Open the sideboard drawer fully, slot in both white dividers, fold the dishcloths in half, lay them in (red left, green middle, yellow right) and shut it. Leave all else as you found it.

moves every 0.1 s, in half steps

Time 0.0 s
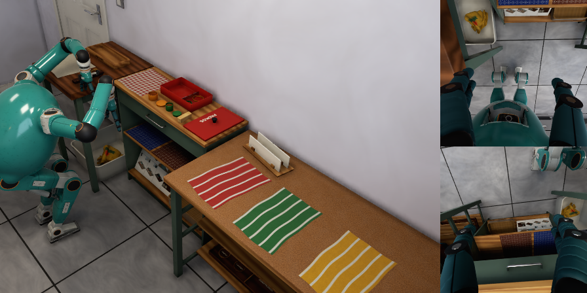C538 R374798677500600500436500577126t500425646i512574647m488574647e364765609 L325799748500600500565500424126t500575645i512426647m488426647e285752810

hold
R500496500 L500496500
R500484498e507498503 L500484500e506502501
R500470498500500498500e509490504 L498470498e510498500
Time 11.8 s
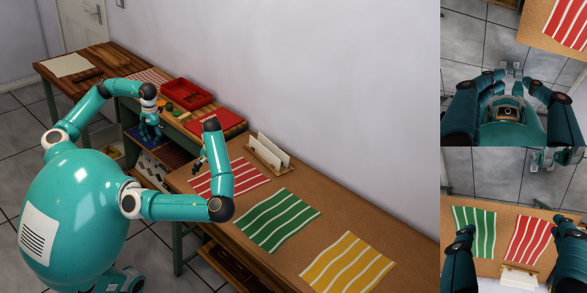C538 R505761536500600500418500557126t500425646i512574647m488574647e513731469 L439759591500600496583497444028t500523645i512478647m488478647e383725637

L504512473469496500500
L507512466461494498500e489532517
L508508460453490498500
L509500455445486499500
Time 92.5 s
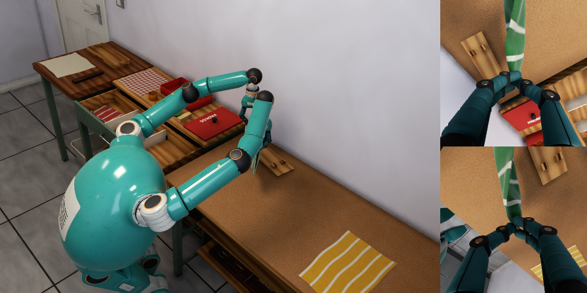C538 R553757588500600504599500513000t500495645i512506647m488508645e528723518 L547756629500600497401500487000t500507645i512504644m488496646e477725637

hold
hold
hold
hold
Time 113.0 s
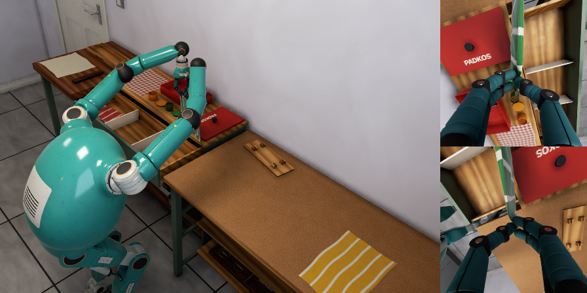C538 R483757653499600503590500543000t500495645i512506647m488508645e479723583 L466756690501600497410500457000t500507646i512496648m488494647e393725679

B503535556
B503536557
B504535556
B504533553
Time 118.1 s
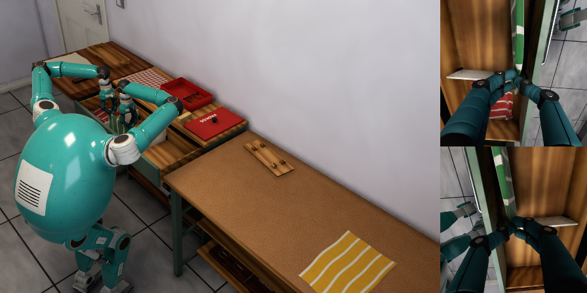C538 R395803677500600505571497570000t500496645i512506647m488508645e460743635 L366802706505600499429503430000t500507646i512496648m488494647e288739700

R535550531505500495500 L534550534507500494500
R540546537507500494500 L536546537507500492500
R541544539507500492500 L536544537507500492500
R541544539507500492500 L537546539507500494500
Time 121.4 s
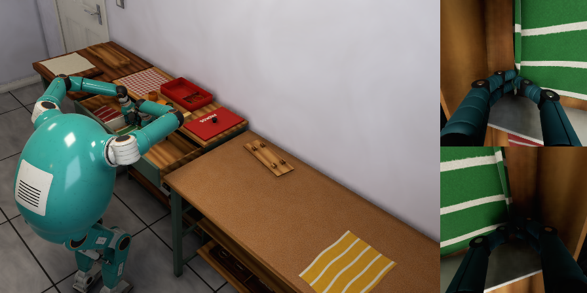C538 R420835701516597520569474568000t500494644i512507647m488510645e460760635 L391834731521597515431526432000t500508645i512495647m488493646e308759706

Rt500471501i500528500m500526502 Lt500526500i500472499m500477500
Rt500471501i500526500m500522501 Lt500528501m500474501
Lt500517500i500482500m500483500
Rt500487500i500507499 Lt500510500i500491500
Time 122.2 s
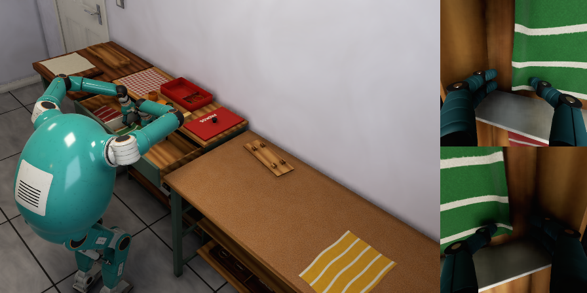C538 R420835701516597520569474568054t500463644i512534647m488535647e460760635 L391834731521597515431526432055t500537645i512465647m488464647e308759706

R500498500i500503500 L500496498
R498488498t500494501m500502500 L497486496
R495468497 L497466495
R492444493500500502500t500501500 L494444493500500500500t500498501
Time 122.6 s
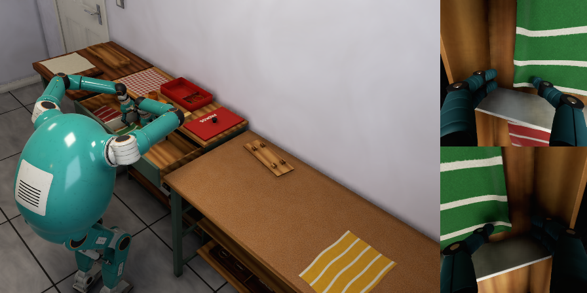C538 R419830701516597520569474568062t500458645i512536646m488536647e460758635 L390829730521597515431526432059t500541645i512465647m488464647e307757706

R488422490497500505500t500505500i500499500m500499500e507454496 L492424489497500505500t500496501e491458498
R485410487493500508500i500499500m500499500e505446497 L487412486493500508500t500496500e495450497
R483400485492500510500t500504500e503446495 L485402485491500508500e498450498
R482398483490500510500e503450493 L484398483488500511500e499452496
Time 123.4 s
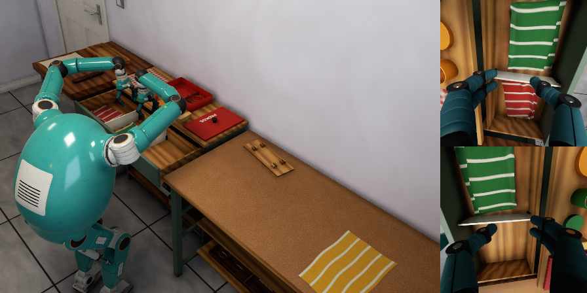C538 R418792694504599509567490573056t500463645i512536647m488535647e464739631 L388791721509599504432509427055t500536645i512465647m488464647e308739705

R583476479495478505500 L563478450495478503500
R601490477495474503500 L578492445496474503500
R607496476496472501500 L582498444496472501500e581494497
R608496478496472501500 L582498444496472501500e580490492
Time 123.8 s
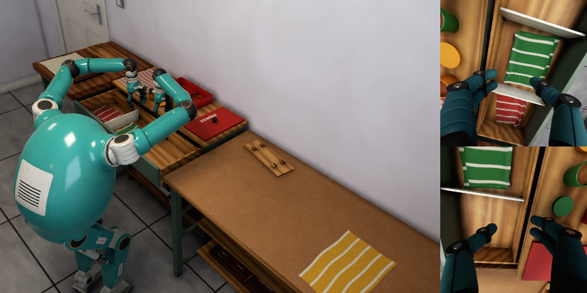C538 R439790689500600507552494585056t500463645i512536647m488535647e476739621 L404789710507600503448506415055t500536645i512465647m488464647e323737705

R607498476496472501500 L580496444496472501500e581490487
R607496476496472503500 L580496443496472501500e582494483
R608496478496472503500 L582498442496472499500e581494479
R608494478496472501500 L582496444496472499500
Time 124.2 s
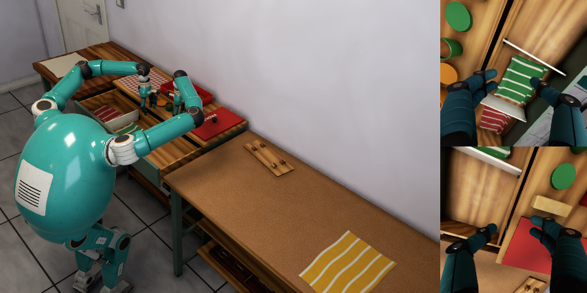C538 R463789684497600504533497594056t500463645i512536647m488535647e484740610 L421788697506600501467503406055t500536645i512465647m488464647e341735701

R607496476498472500500 L580496444496472501500
R607496476498472500500e518494470 L580496443496472501500
R603494476496472501500 L580498444498474500500
R594494480496474501500 L573498450498476498500
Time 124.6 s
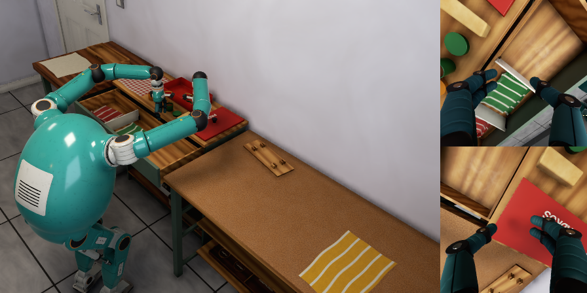C538 R485788679495600501513499599056t500463645i512536647m488535647e488740604 L438788685505600500486501401055t500536645i512465647m488464647e359735692

R572498485498480500500 L555498462498482498500
R547498490500488500500 L536498476498488500500
R521500494 L516498489500494500500
R506500499
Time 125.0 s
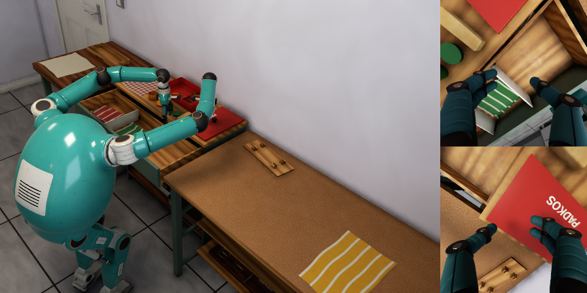C538 R494787677494600501506500600056t500463645i512536647m488535647e489740603 L445787680505600500494500400055t500536645i512465647m488464647e368735686

hold
hold
hold
B500497498
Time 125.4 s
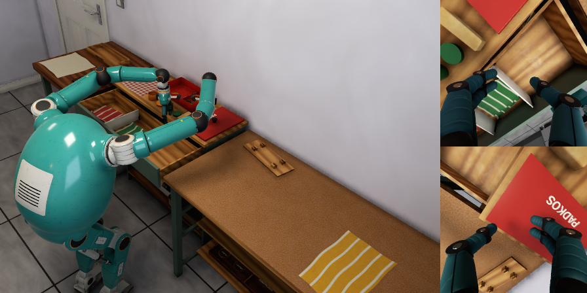C538 R494787678495600501506500600056t500463645i512536647m488535647e489740603 L445787680505600500494500400055t500536645i512465647m488464647e367735686

B499493495
B498490492
B497486490
B497482487
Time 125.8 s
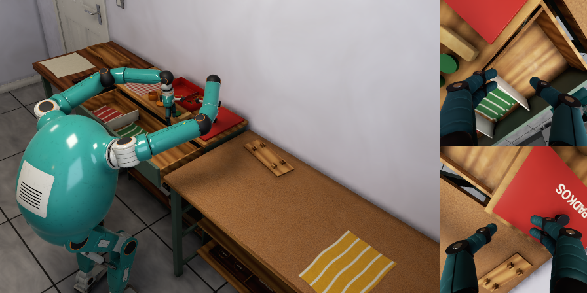C538 R500787671495600501508500600056t500463645i512536647m488535647e492740597 L451787675505600500492500400055t500536645i512465647m488464647e373735683

B496478485
B496475482
L502500498 B495472480
B494470478
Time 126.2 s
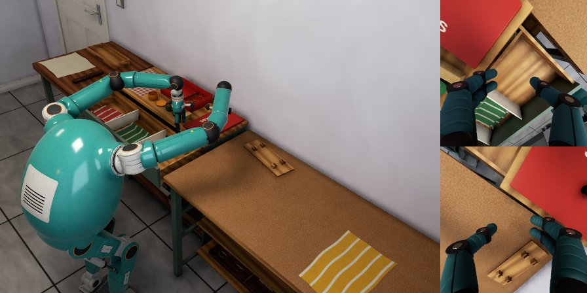C538 R514787655495600501514500599056t500463645i512536647m488535647e501740583 L465787662505600499486500401055t500536645i512465647m488464647e387735675

B494468476
B494466475
B493464474
B493462473
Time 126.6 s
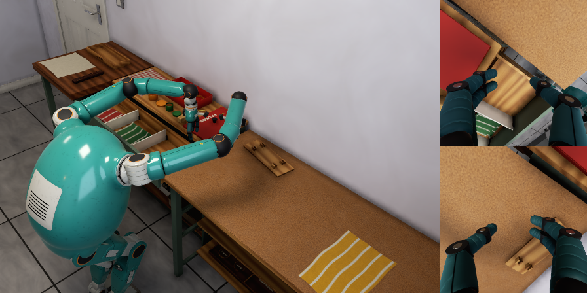C538 R531787633495600501521500598056t500463645i512536647m488535647e512740562 L483787643505600499479500402055t500536645i512465647m488464647e405735662

B493462472
B492461472
B492461472
B493462472
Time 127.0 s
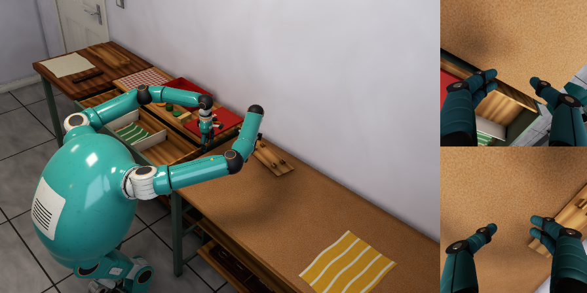C538 R548787606495600502530500596056t500463645i512536647m488535647e523740538 L501787621505600499470500404055t500536645i512465647m488464647e424735646

B493463472
B493464473
B494465475
B494467477
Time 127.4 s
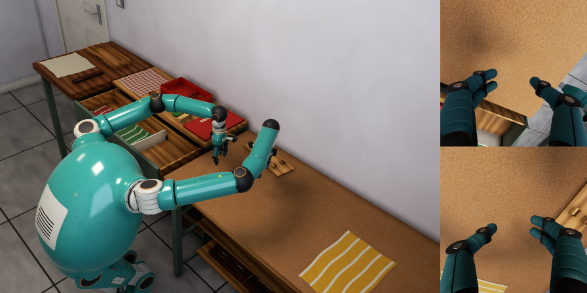C538 R561787580495600502537499593056t500463645i512536647m488535647e532740514 L516787598505600498463500407055t500536645i512465647m488464647e442735630

B494470478
B495473480
B496476482
B496479484
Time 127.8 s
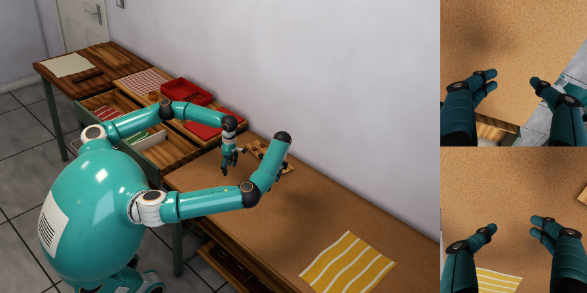C538 R570787561495600503542500591056t500463645i512536647m488535647e537740495 L525787582504600498458500409055t500536645i512465647m488464647e454735617

B497482487
B498485490
B498489493
B499494495
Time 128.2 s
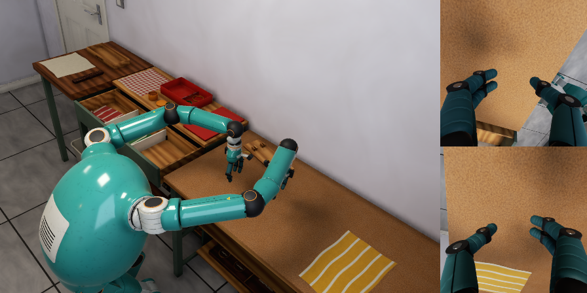C538 R574787551495600503545500589056t500463645i512536647m488535647e539740485 L530787573504600498455500411055t500536645i512465647m488464647e461735609

B500497498
B502497498
B504494496
B508489493
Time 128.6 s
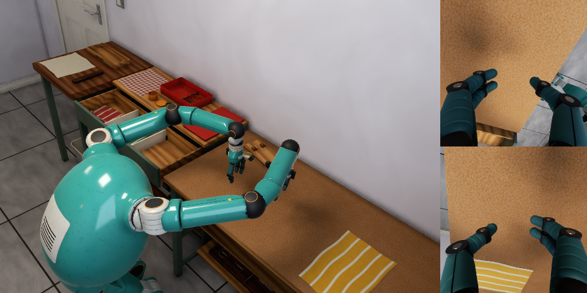C538 R576787549496600503546500589056t500463645i512536647m488535647e540740483 L532787571505600498454500411055t500536645i512465647m488464647e463735608

B512484491
B516480489
B518476487
B521473484
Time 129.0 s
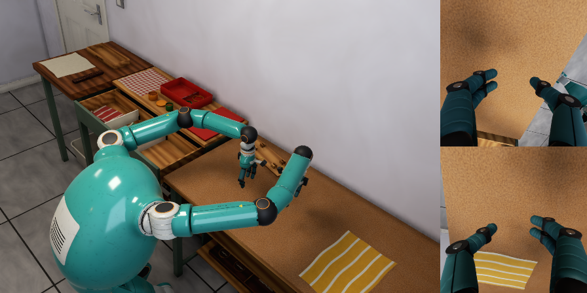C538 R588787539496600503549500587056t500463645i512536647m488535647e549740476 L545787563504600498451500413055t500536645i512465647m488464647e476735603

B523469482
B525467481
B526465480
B528463478
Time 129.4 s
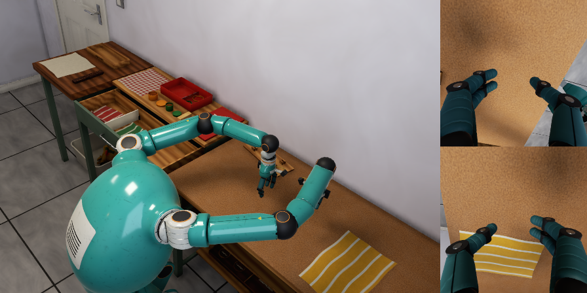C538 R607787523496600503554500584056t500463645i512536647m488535647e564740462 L565787550504600497446500416055t500536645i512465647m488464647e498735594

B529462478
B529461478
B529461478
B529462478
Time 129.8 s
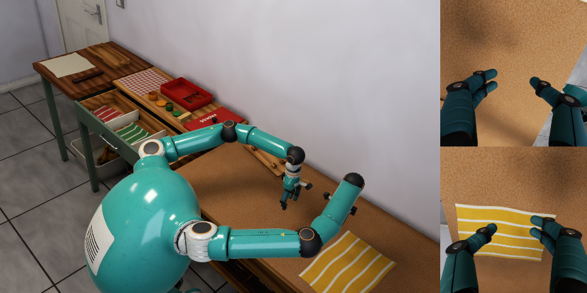C538 R627787503496600503560500580056t500463645i512536647m488535647e580740446 L588787532504600497440500420055t500536645i512465647m488464647e523735581

B528463479
B526465480
B524467481
B522470482
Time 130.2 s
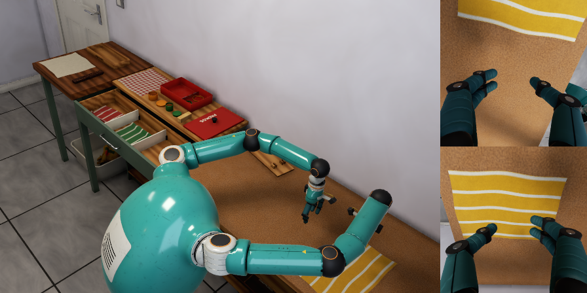C538 R642788487496600504564500577056t500463645i512536647m488535647e593740429 L604787518504600497436500423055t500536645i512465647m488464647e545735568

B520474484
B518477487
B515481489
B511485492
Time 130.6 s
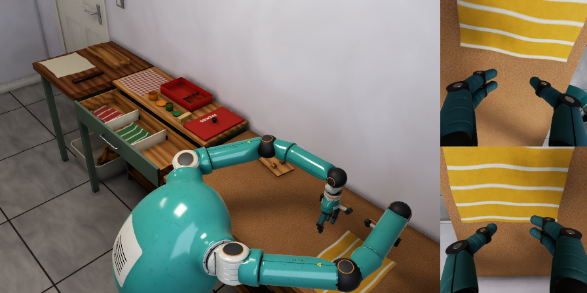C538 R654788472496600504567500574056t500463645i512536647m488535647e602740418 L618787505504600497433500426055t500536645i512465647m488464647e559735558

B508490494
B504494497
hold
hold
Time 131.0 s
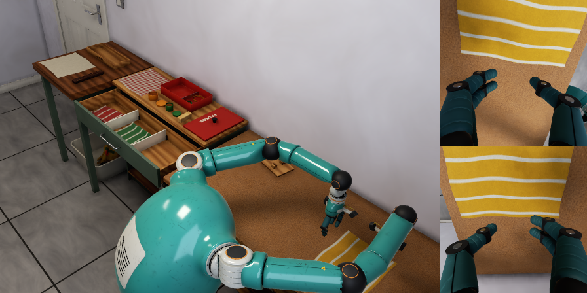C538 R656787469496600504568500574056t500463645i512536647m488535647e605740415 L620787502504600497432500426055t500536645i512465647m488464647e563735556

hold
hold
hold
hold
hold
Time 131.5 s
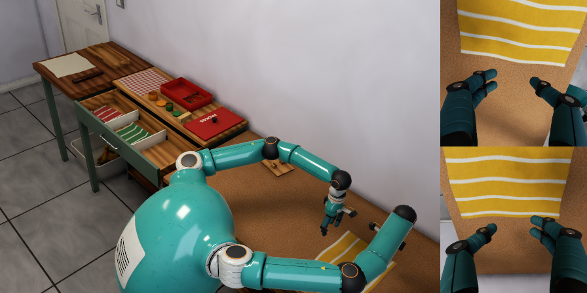C538 R656787469496600504568500574056t500463645i512536647m488535647e604740415 L620787503504600497432500426055t500536645i512465647m488464647e563735556

R498518498500502500500 L503516495500502500500
R497538496500504498500 L509536492
R499560494498504498500 L513560485502504502500
R497574495497506496500 L517574482504506501500
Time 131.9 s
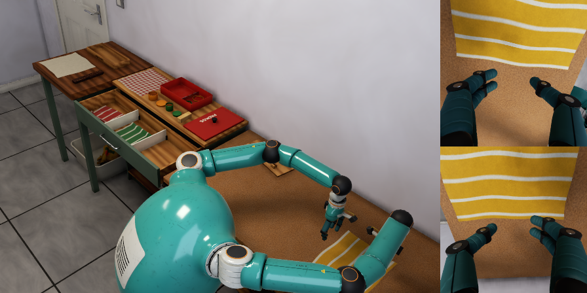C538 R655795469497600503569500572056t500463645i512536647m488535647e604744413 L621794501503600497431500428055t500536645i512465647m488464647e564739553

R494582493497506496500 L519580482504508501500
R494578493498506498500 L517574484502506502500
R497560495500504498500 L512560487502504500500
R500544498500502498500 L507546494
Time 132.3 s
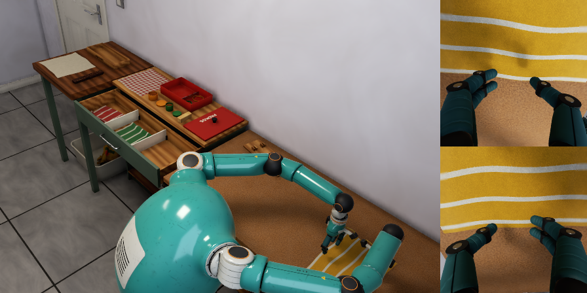C538 R654811467499600502572500569056t500463645i512536647m488535647e604751410 L624810497502600499428501431055t500536645i512465647m488464647e566749546

R500534498e500508498 L502532498
R500528500 L500528500500500500500
R500520500 L500520500
R500516500 L500516500
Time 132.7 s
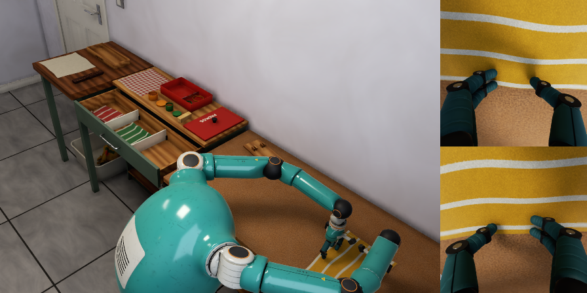C538 R654816467499600502572499569056t500463645i512536647m488535647e604752410 L625816497502600500428501431055t500536645i512465647m488464647e566752545

R500508500 L500508500
hold
hold
R500502498t500505500i500495500m500495500 L498504498t500495500i500505500m500505500
R497502496 L495502497
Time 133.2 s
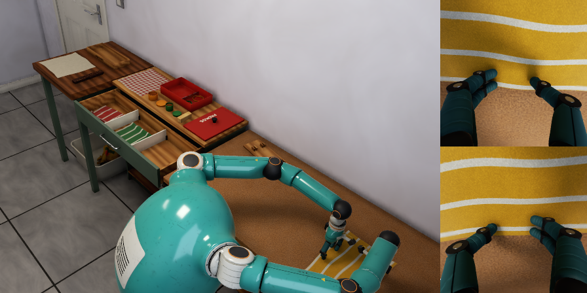C538 R654818467500600502572499569054t500464645i512535647m488535646e604753409 L625817497502600500428502431054t500536645i512465647m488464647e566752545

R495502495t500505500i500495500 L495502495i500505500e500492500
R495502495t500505500i500495500m500495500 L495502495t500495500i500506500m500505500
R495502495t500505500i500495500m500495500 L495502495t500495500i500506500m500505500
R495502495t500505500i500495500m500495500 L495502495t500495500i500506500m500505500
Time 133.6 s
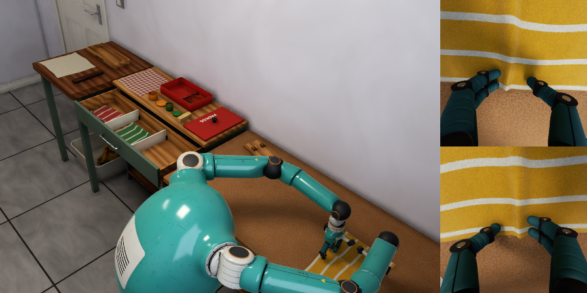C538 R653818466500600502572499569044t500470646i512529647m488532647e604753408 L624817496502600500428501431043t500530645i512472647m488468647e566751545

R495502495t500505500i500495500m500495500 L495502495t500495500i500506500m500505500
R495502495t500505500i500495500m500495500 L495502497t500495500i500506500m500505500
R495502495t500505500i500495500m500495500 L495504497t500495500i500506500m500505500
R497502495t500505500i500495500m500495500 L495504495t500495500i500506500m500505500
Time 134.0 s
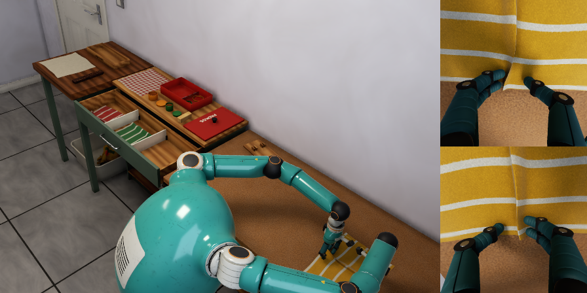C538 R652818465500600502572499569033t500476646i512524647m488528647e603753407 L623817495502600500428502431033t500525645i512479647m488471647e566751546

R497504495t500505500i500495500m500495500 L495504495t500495500i500506500m500505500
R495504495t500505500i500495500m500495500 L495504495t500495500i500506500m500505500
R495502495t500505500i500495500m500495500 L495504495t500495500i500506500m500506500
R495504495t500505500i500494500m500495500 L495504495t500495500i500506500
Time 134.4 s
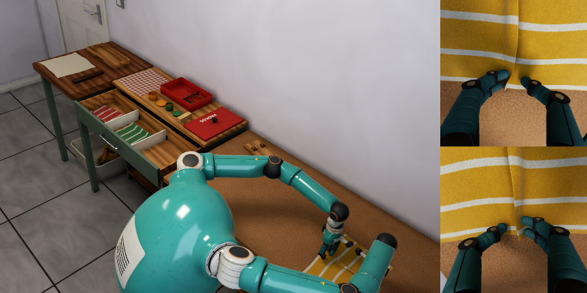C538 R651818464500600502572499569023t500481646i512520647m488524647e603752405 L622816494502600500428502431023t500520645i512485647m488474647e566751546

R495504495t500505500i500494500m500495500 L495504495t500495500i500506500m500506500
R495504495t500505500i500494500m500495500 L495504495t500495500i500506500m500506500
R495504495t500505500i500494500m500495500 L495504495t500495500i500506500m500506500
R495504495t500505500i500494499m500495500 L495504495t500495500i500507499m500506499
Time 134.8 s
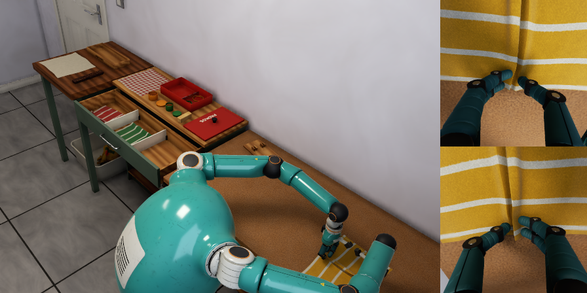C538 R650817464500600502572499569013t500487646i512515647m488519647e602752404 L621816493503600500428502431014t500515646i512490648m488478647e566751546

R497504495t500505500i500493499m500495500 L495504495t500494500i500508499m500506500
R497504495t500505500m500495500 L494504493t500494500i500503499m500506500
R497504495t500506500i500494500m500495500 L494504493t500494500m500505500
R497504495t500506500i500495500m500495500 L495506495t500494499i500503498m500506499
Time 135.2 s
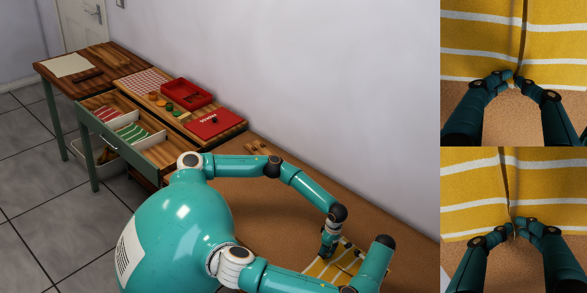C538 R649817463500600502572499569003t500492646i512510647m488515647e602752403 L620816493503600500428502431005t500510646i512490649m488484647e566751546

Rt500506500i500495500m500494500 L495506497t500493499m500506499
Rt500506499i500498499m500493499 Lt500494500m500506500
Rt500503499m500492499 Lt500494500m500506500
R500504498m500495498 L500504500t500500499m500506500
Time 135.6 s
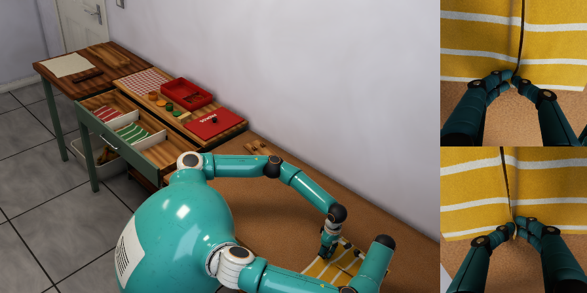C538 R649817463500600502572499569001t500494647i512511648m488513648e602752402 L619816492503600499428502431000t500505647i512490648m488487648e566751546

R500498498t500508496i500492497m500494497 L500498500m500508499
R500488498t500514494i500488496m500491496 L500488500m500508499
R500470500t500517491i500485494m500489495 L500470500m500508498
R500458500 L500456500m500508498
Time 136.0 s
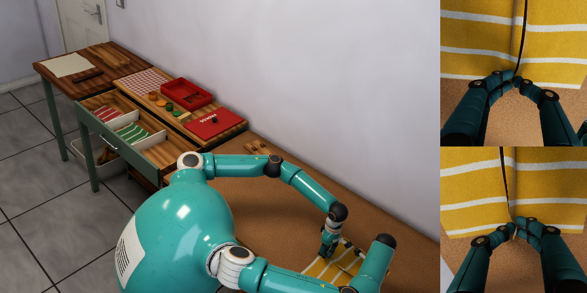C538 R649814462499600502572499569000t500495647i512510648m488512647e602751402 L620813492502600500428501431000t500508646i512492647m488492648e566749546

R500468500 L498468500t500497499i500503499m500504498
Lt500492496i500506497m500507496
Lt500487494i500510496m500511495
Lt500485493i500510495m500512494
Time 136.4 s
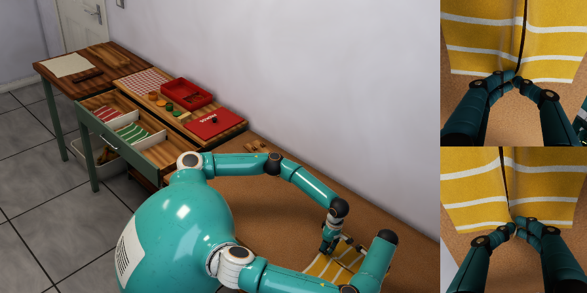C538 R649810462499600502572499569000t500495647i512511648m488511647e602749402 L619809492502600500428501431000t500507646i512494646m488493647e566747546

hold
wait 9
R500498500 L500498500
R500484500 L500484500
R500462500 L500462500
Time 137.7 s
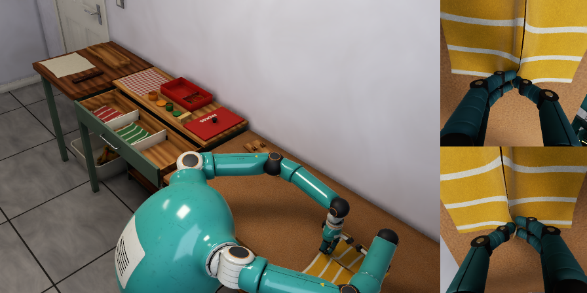C538 R649809462499600502572499569000t500495647i512511648m488511647e602749402 L619808492502600500428501431000t500506645i512496645m488493647e566747546

R500436500e496468499 L500434500
R498414500 L500414500e493450495
R498402500 L500402500e492444489
R496402503500502502500e499474506 L499402504500502500500e492448489
